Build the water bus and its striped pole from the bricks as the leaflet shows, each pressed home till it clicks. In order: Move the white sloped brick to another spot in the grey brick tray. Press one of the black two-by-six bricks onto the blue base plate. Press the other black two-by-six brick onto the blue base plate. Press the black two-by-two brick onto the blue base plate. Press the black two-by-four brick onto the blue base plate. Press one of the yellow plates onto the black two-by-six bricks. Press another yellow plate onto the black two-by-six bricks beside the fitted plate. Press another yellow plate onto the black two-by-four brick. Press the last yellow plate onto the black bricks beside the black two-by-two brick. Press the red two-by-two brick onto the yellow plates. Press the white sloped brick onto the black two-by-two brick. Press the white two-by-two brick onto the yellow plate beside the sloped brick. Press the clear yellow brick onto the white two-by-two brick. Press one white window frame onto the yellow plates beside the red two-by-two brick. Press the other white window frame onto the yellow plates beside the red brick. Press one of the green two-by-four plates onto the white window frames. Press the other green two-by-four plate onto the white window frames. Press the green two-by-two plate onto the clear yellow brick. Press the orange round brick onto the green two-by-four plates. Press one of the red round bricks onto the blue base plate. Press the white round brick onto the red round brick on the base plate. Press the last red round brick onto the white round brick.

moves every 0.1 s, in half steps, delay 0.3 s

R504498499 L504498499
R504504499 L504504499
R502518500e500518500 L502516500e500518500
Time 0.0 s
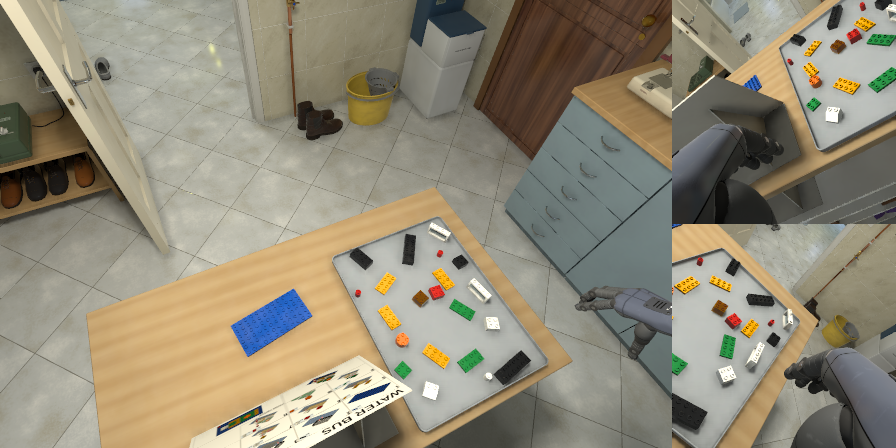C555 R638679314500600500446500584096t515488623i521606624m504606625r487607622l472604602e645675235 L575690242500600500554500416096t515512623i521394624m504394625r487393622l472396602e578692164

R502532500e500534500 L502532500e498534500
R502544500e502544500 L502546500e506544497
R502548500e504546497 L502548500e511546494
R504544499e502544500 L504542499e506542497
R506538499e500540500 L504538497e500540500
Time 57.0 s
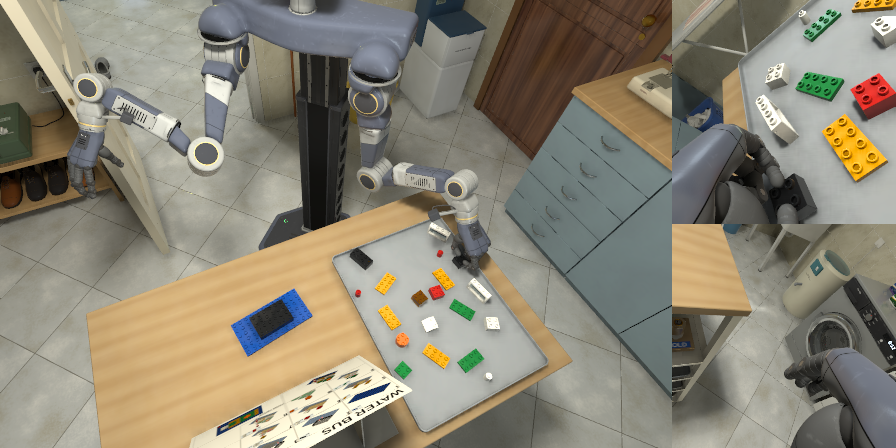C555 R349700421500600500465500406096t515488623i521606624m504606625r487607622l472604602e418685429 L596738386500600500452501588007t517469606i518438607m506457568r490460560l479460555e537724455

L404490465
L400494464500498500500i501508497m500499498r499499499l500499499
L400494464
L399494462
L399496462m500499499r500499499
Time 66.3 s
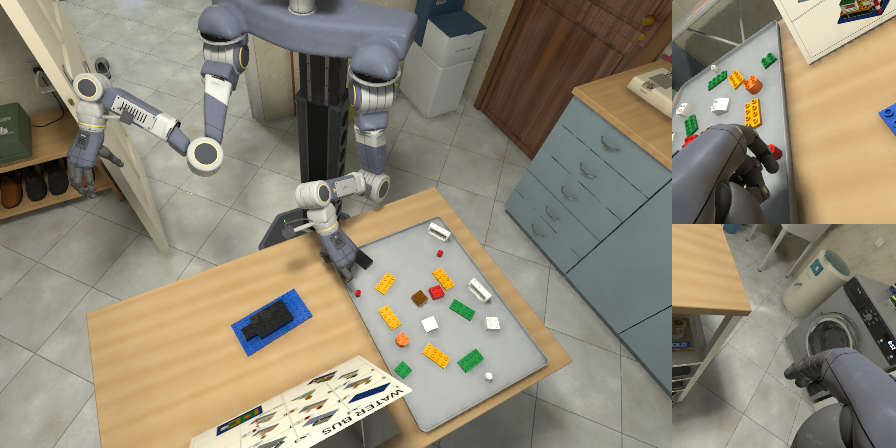C555 R349700421500600500465500406096t515488623i521606624m504606625r487607622l472604602e417685429 L508733374499600499433500574034t515487609i515420610m506456574r490460566l479461560e533723443

L543522535
L526528521
L512524510
L505518503
hold
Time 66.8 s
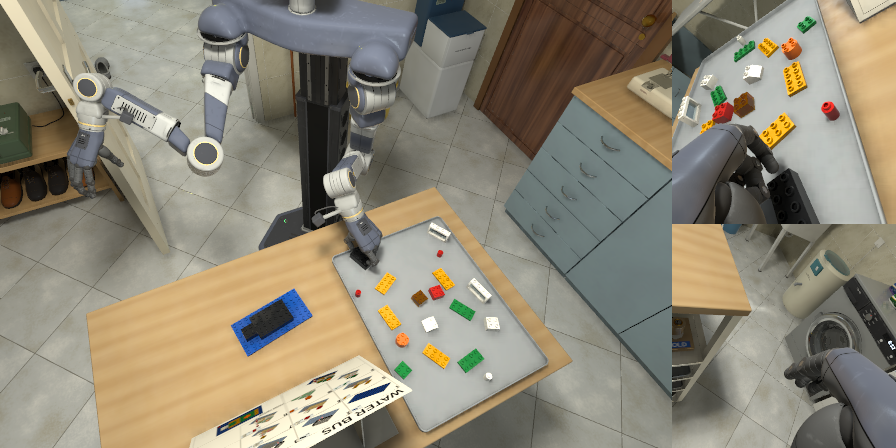C555 R348700421500600500465500406096t515488623i521606624m504606625r487607622l472604602e417685429 L524737386499600500430499571034t515487609i515420610m506456574r490460566l479461560e524724471

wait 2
Lt501498499i500501500
Lt501494499i501505499m500500499r500500499l500500499
Lt501489498i501510498m500500497r500500497l500500497
Lt501487498i502512497
L500504502t501489498i501510497m500500497r500500497l501500497
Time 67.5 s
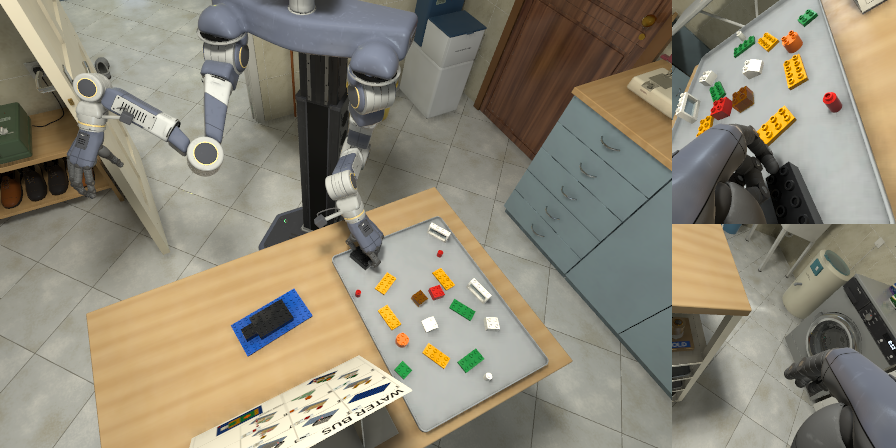C555 R348700421500600500465500406096t515488623i521606624m504606625r487607622l472604602e418685429 L525740387499600499430500571033t515487609i515420610m506456574r490460566l479461560e521723475

Li501509497m500500497r500500497l501499498
Lt501490498m500500497r500500497l501499498
L500496502m500500497r500500497l500500498
L498486500t501491498i501508498m500500497r500500497l500500498
L488472492m500500497l500500498
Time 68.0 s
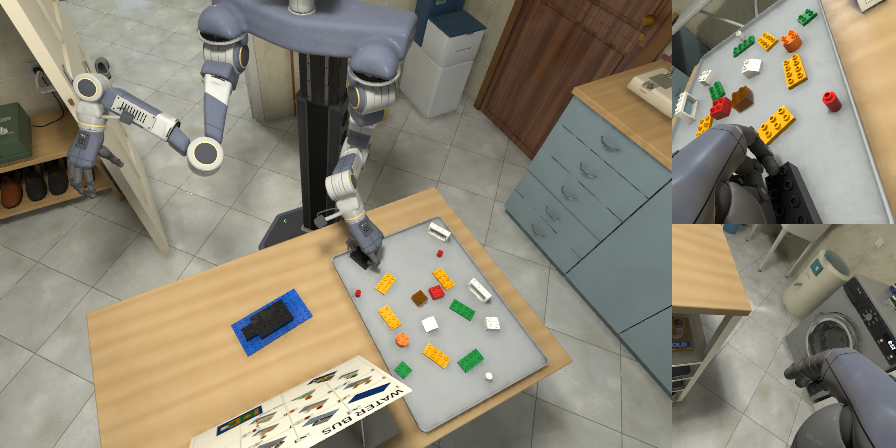C555 R348700421500600500465500406096t515488623i521606624m504606625r487607622l472604602e418685429 L525740387499600499430500571029t516484608i516423609m506456569r490460562l479460556e521723476

L476464480500502500500m500500497r500499497l500499498
L457466465500504500500m500500497l500499498
L440474450500508500500
L428482440500510500500m500499498r499499499l500499499
L421486436500510502500e528474369
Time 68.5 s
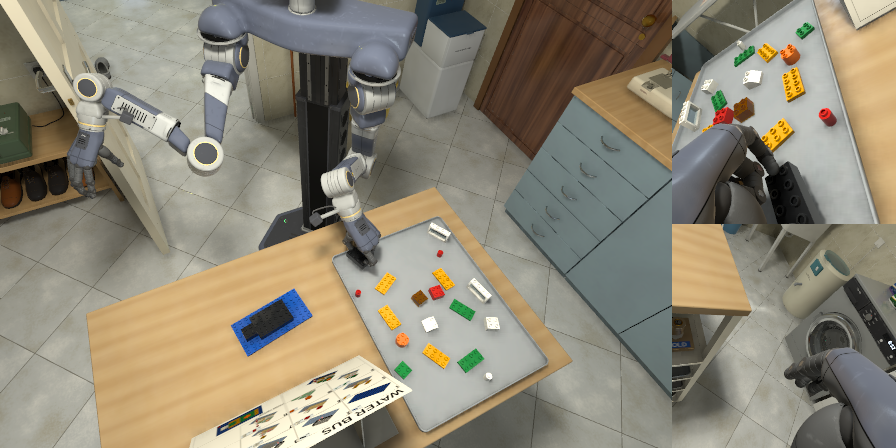C555 R348700421500600500465500406096t515488623i521606624m504606625r487607622l472604602e417685429 L521734384499600500430500572029t516484608i516422609m506456565r490459558l479459552e526725467

L416488434500510502500e509466376
L419488436500510502500r500498499
L419488438500510502500
L423488439498510500500
L433492447498510500500
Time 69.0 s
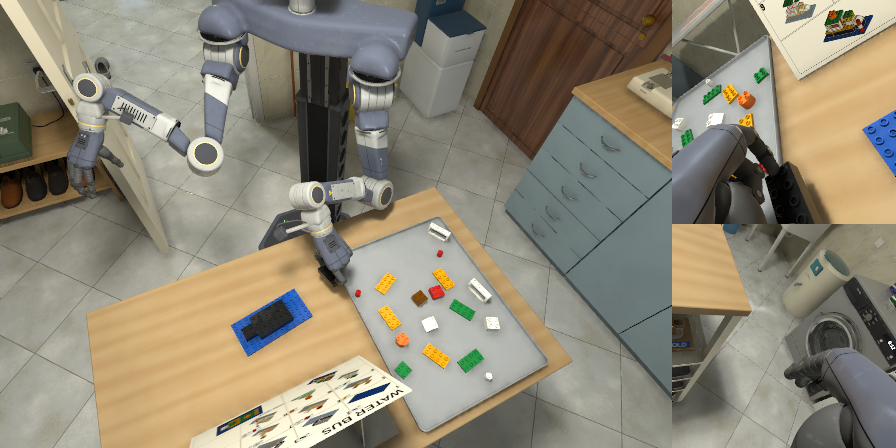C555 R349700421500600500465500406096t515488623i521606624m504606625r487607622l472604602e418685429 L499730366500600500437500578030t516484608i516422609m506455562r490458556l478458551e534720433

L445500455498508502500
L462510469498506502500
L476518480
L488518490
L498514498
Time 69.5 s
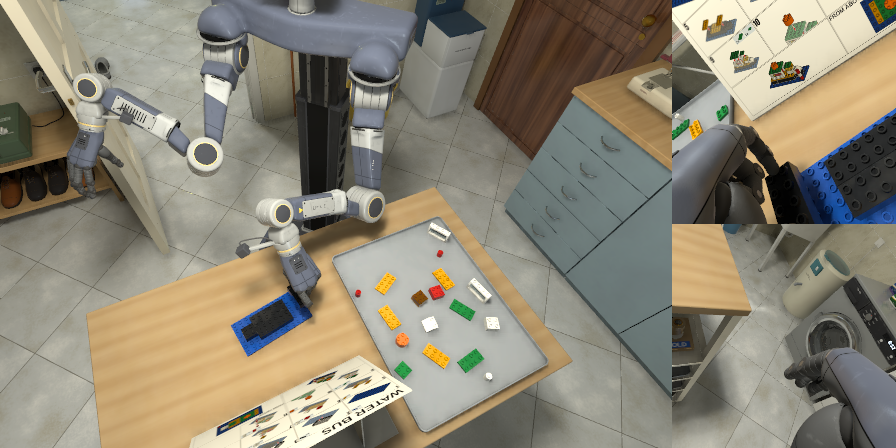C555 R348700421500600500465500406096t515488623i521606624m504606625r487607622l472604602e418685429 L481728351500600500444500583030t516484608i516422609m506455562r490457556l478458551e525711414

L500508502
hold
hold
hold
hold
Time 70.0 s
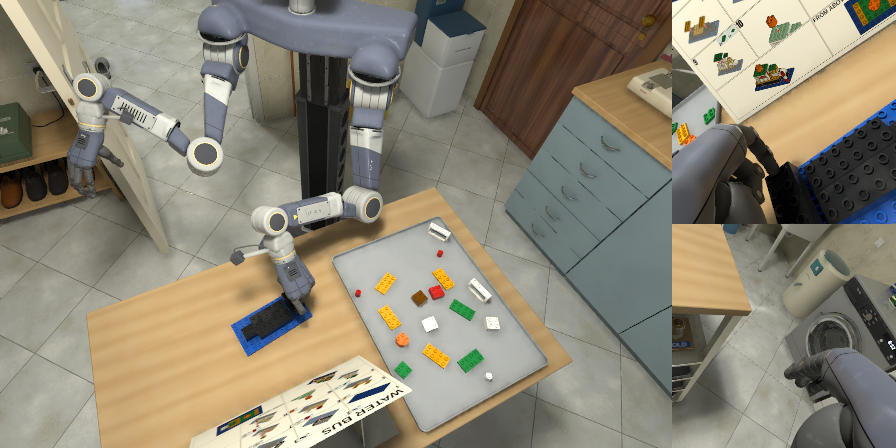C555 R348700421500600500465500406096t515488623i521606624m504606625r487607622l472604602e417685429 L478732349499600500444500583030t516484608i516422609m506455562r490457556l478458551e523711414

hold
L502508502498502502500
L502516502498504502500
L500520502
L500520500
L500516500e504500499
L500510502
L502514502
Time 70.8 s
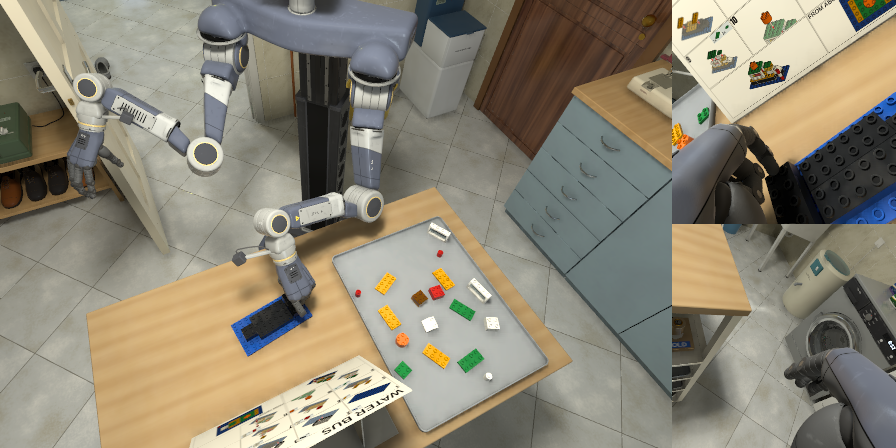C555 R348700421500600500465500406096t515488623i521606624m504606625r487607622l472604602e417685429 L478735349498600499446500584030t516484608i516422609m506455562r490457556l478458551e524712416

L503520504502500500500
L503526506508500499500
L503534506510500498500
L503532506502500498500t499494500i501507499
L503526506494500499500t500495500i501505501
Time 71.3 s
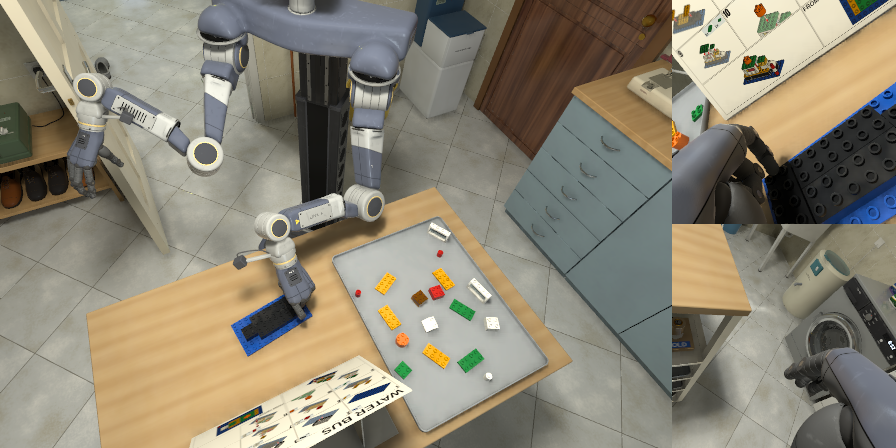C555 R348700421500600500465500406096t515488623i521606624m504606625r487607622l472604602e418685429 L478739349498600499446500584030t516484607i516422608m506455562r490457556l478458551e525713416

L503514504t500497501i500504501m500500501
L502502500502500500500t500499501i500503501m500500502r500501501l500500501
L502500500i500502500m500500503r500501503l501501502
L502500502t500499500m500501504r500501504l501501503
Lt500497500i500503500m500501504r500501503l501501503
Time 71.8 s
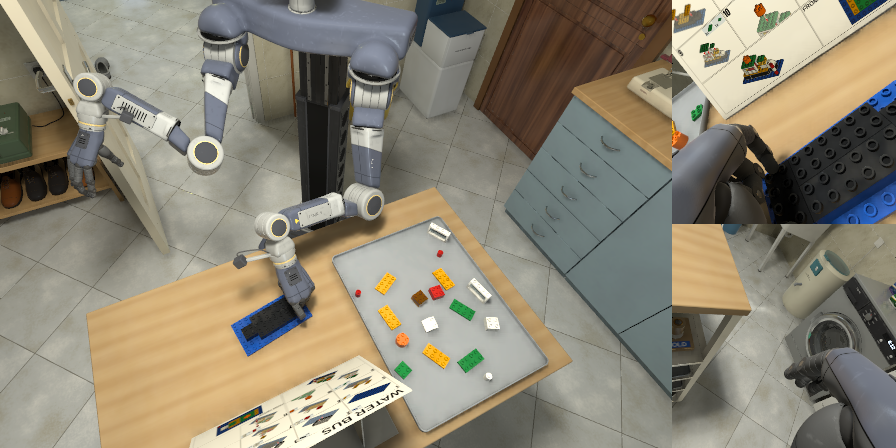C555 R348700421500600500465500406096t515488623i521606624m504606625r487607622l472604602e418685429 L478739349499600497446502584030t516483607i516421608m506455562r490457556l478458551e525713417

Lt500493499i500506499m500500501r500500501l500500501
Lt500492499i501507499m500499498r500499498l500500499
L503498504t500496499i500504499m500500499r500500499
L502496502t500501500i500500499m500501501r500501500l501500500
L500492502t500502502i500499502r500501501l500500501
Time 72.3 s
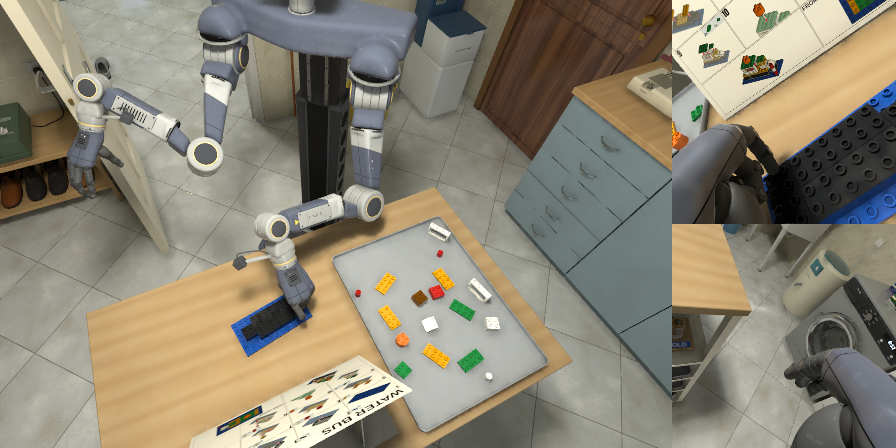C555 R348700421500600500465500406096t515488623i521606624m504606625r487607622l472604602e417685429 L478739349499600498446501584029t516484608i516422609m506456567r490458560l479459554e525713417

L500490502t499503504i499497505r500500501
L500488502t499503505i499496506
L500488502t500503503m500500503r500500502l501501502
L500490502t500503503i500498502m500500505r500501505l501501504
Lm500500505
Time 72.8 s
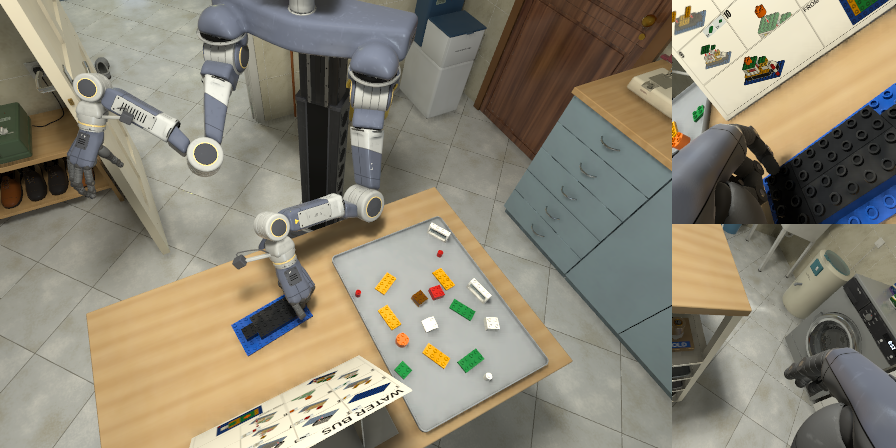C555 R348700421500600500465500406096t515488623i521606624m504606625r487607622l472604602e417685429 L478738349499600498446501584032t516485610i515420611m506457567r490459559l478459554e525713416

Lm500500504r500501503l500501502
Lr500500502l500500502
hold
L502496502t501492492i501508492l500500501
L504492501t502488492i502511492
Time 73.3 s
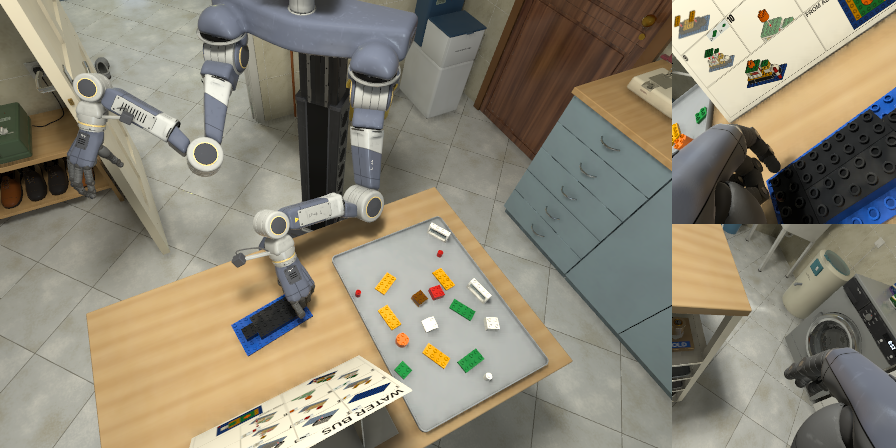C555 R348700421500600500465500406096t515488623i521606624m504606625r487607622l472604602e417685429 L478736349499600498446501584037t515489614i515417615m506457573r490460565l479461558e525712416

L513490504500498500500i502510494
L526492509502496500500t501492498i501507499
L541496515500494500500t501493499i501505500
L556498518500492500500i500505500e529514523
L565500522500490500500t499503500i500503499
L573502523500490500500t500495498i502511496m500500498r500500498l500500498
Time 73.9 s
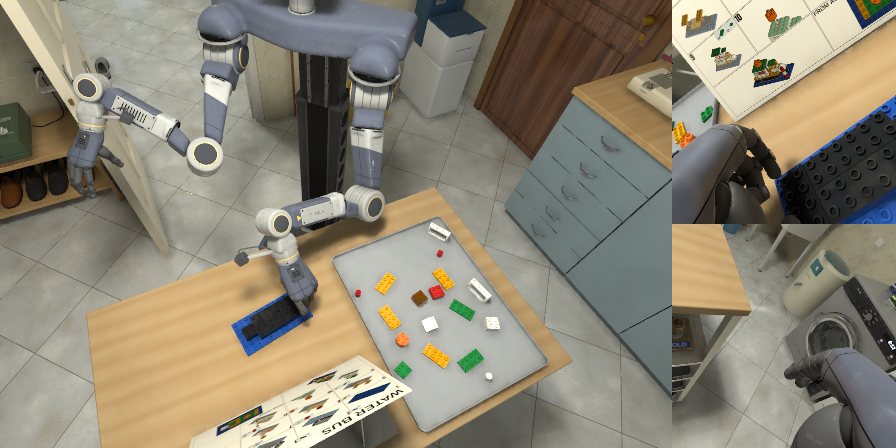C555 R348700421500600500465500406096t515488623i521606624m504606625r487607622l472604602e417685429 L480735350499600499445500583019t517477607i517429608m506457574r490459566l479461559e526713416

L576502524502490500500t500499500i500501500m500500501r500500501l501500500
L576502524502488498500m500500501r500500501l500500501
L576502524500488498500t500501501
L578502524500488498500
L578502524500488498500
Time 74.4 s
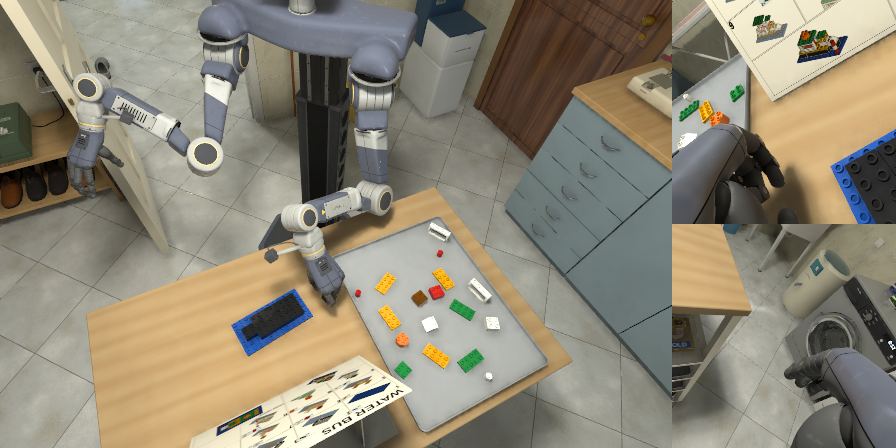C555 R349700421500600500465500406096t515488623i521606624m504606625r487607622l472604602e417685429 L499735355499600499437500578008t517471605i518439606m507457573r490460565l479461558e533718427

L576502526502488498500
L576502526502488500500
L575502522500488500500
L571504521500490498500
L563508521500490498500
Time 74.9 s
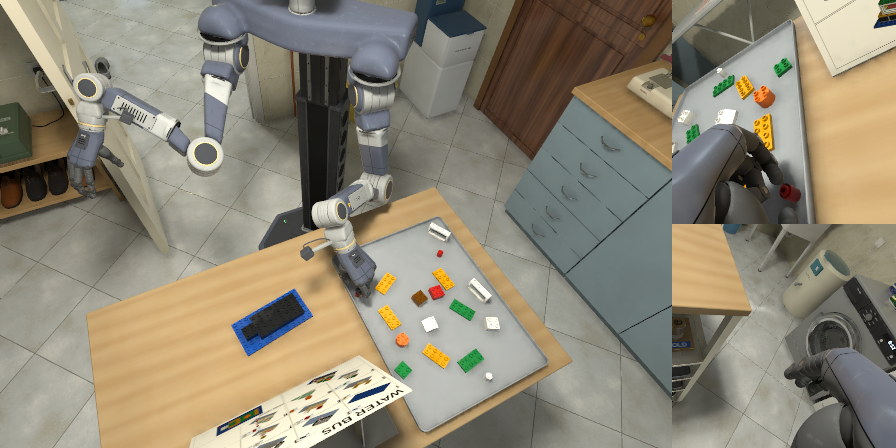C555 R349700421500600500465500406096t515488623i521606624m504606625r487607622l472604602e417685429 L520736362500600499429501570011t517472606i517434608m506457574r490459566l478461560e536723441

L552514519500492498500
L541520515500494498500
L528524509
L513524506500498500500
L505520503
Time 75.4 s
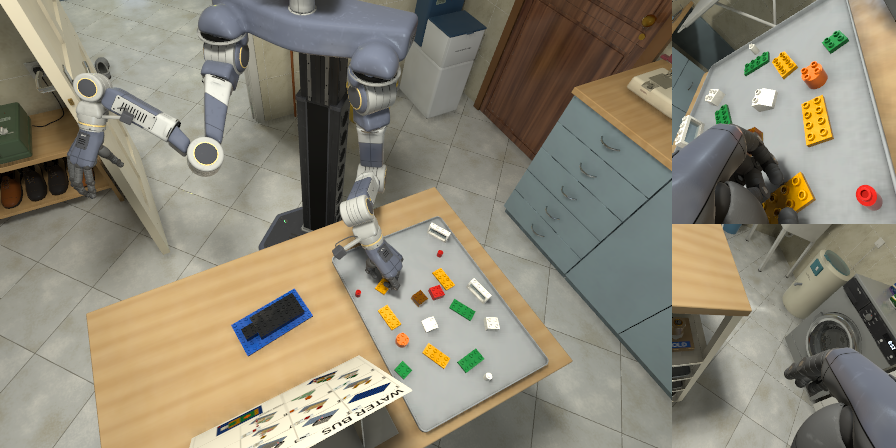C555 R349700421500600500465500406096t515488623i521606624m504606625r487607622l472604602e417685429 L538738367501600499423501563011t517472606i517434608m506457574r490459566l478461560e533725452

L502514502
hold
L500504502
hold
Li500500501
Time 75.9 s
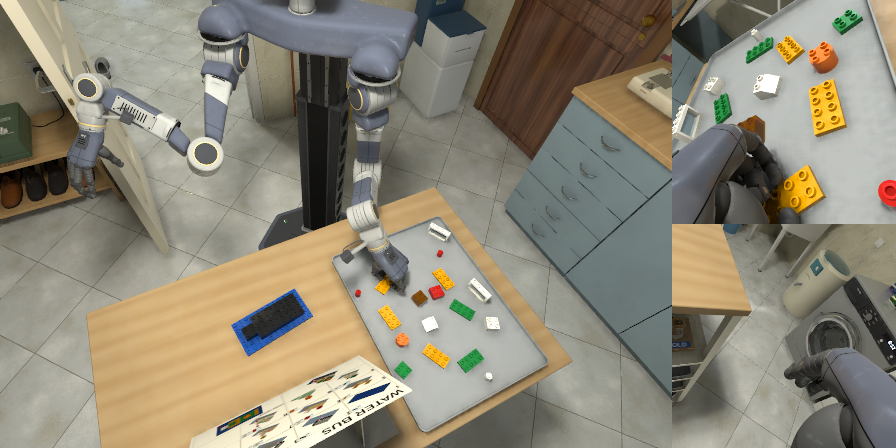C555 R348700421500600500465500406096t515488623i521606624m504606625r487607622l472604602e418685429 L542744368501600499421501562011t517472606i517435607m506457574r490459566l478461560e530725456

Lt501499501
Lt500495501i500504501
Lt500495500
L500504502t500498500i500505500
Lt500502500i500505500
Lt500499499i500502499m500500499r500500499l501500499
Lt501495498i501504498m500500497r500500497l501500497
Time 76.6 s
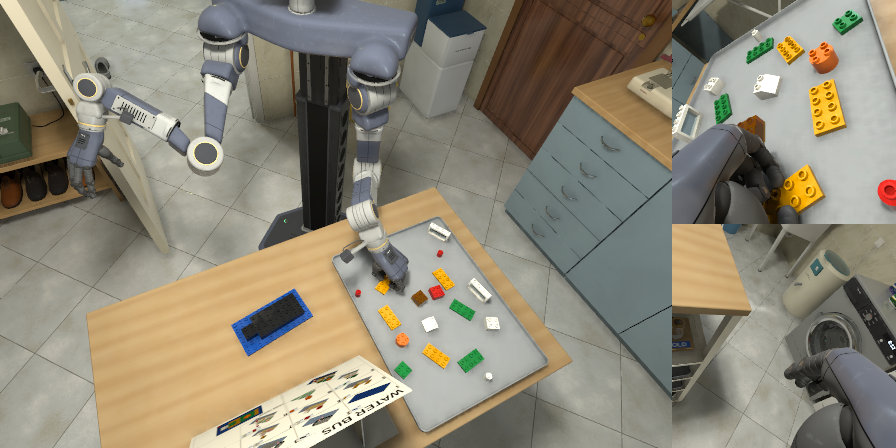C555 R348700421500600500465500406096t515488623i521606624m504606625r487607622l472604602e418685429 L542743368501600499421501562008t517470607i518437608m507457574r490459566l478461560e530725456

Lt501492497i501505497
Lm500500497r500500497l501500497
L500500500t500493497i501507497m500500497r500500497l501500497
L500492500m500500497
L496478499m500500497r499500497l500500498
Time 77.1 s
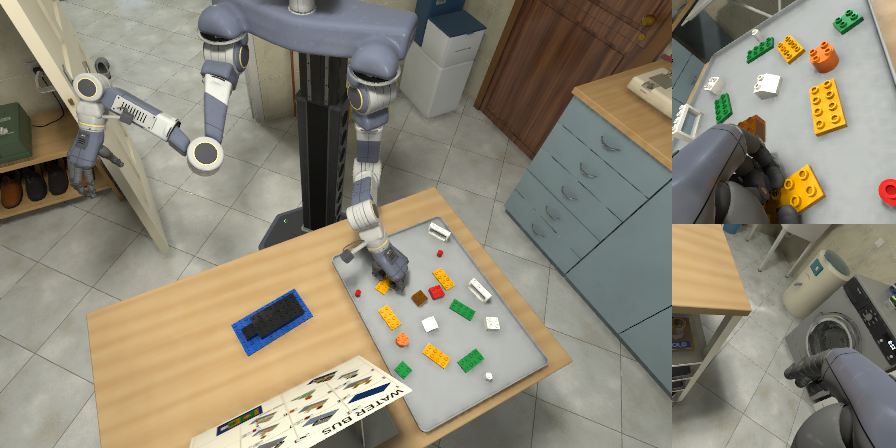C555 R348700421500600500465500406096t515488623i521606624m504606625r487607622l472604602e418685429 L542744368501600499421501562007t518470606i518438607m507457572r490460564l479461557e530725457

L489462498500502500500i501508497m500500497r499500497l500500498
L468458494500504500500e529494458
L442464484500506500500t501493497m500500497r500499497l500499498
L423474478500510500500
L407484473500512500500
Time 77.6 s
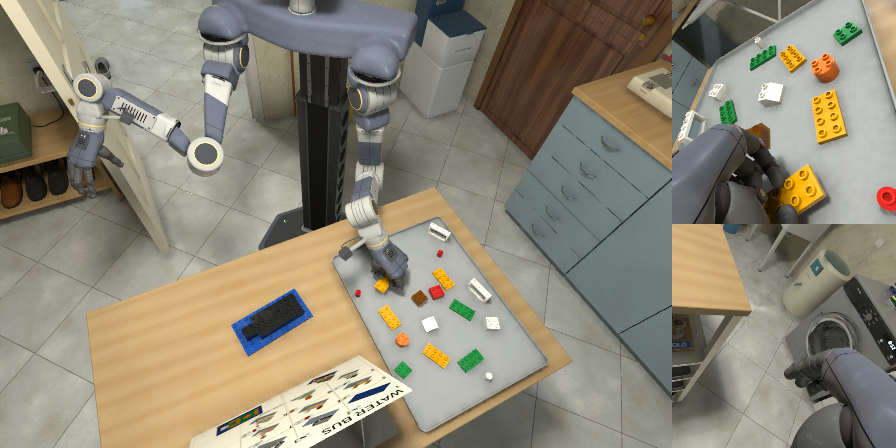C555 R349700421500600500465500406096t515488623i521606624m504606625r487607622l472604602e418685429 L540738367501600499422501563007t517469607i518438608m507457567r490460559l479461554e532725453

L401488472500512500500m500499498r500499499l500499499
L399490472500512502500
L401492472500514502500
L401492472500514502500i502508496m500499499r500499499l500499499
L401492472500512502500e471468430
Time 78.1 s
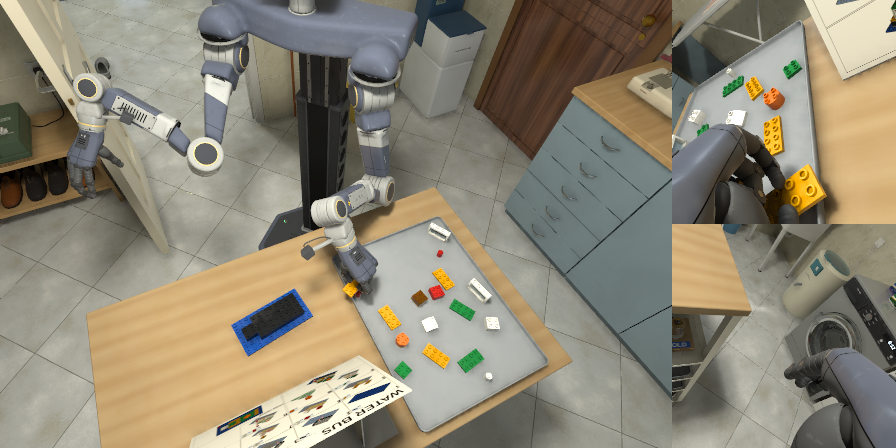C555 R349700421500600500465500406096t515488623i521606624m504606625r487607622l472604602e417685429 L516733360502600499428502570007t518470607i518438608m507456564r490459557l478459552e537721437

L401492472500512500500e465464433
L403492471498514500500
L407492473498514502500
L416496477500510502500
L427500479500508502500
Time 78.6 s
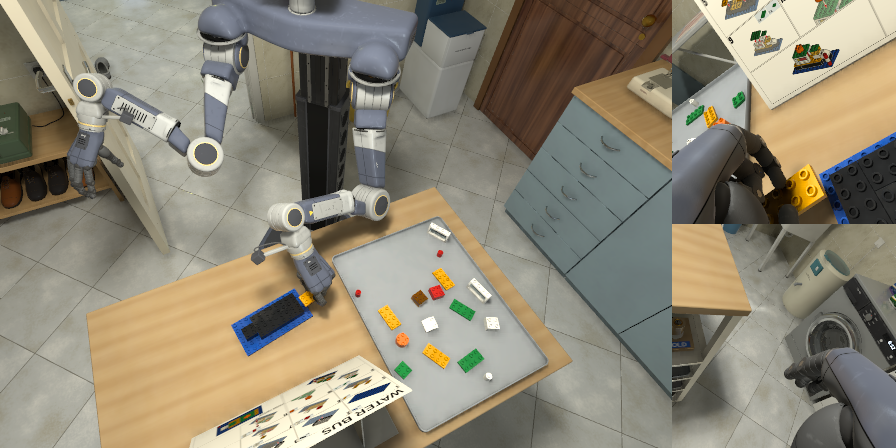C555 R348700421500600500465500406096t515488623i521606624m504606625r487607622l472604602e418685429 L488731352502600500437501578008t518470607i518438608m507455562r490458556l478458550e529713418

L444506484498508502500
L464516491498506500500
L481520495
L494516499
L500510502
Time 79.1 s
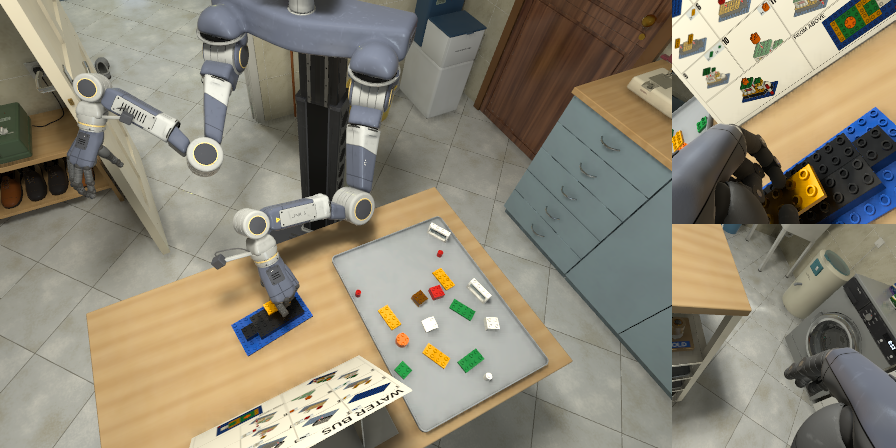C555 R348700421500600500465500406096t515488623i521606624m504606625r487607622l472604602e418685429 L468731346501600500445501583008t518470607i518438608m507455562r490458556l478458550e517706408

L502504502
L502500502
hold
hold
hold
hold
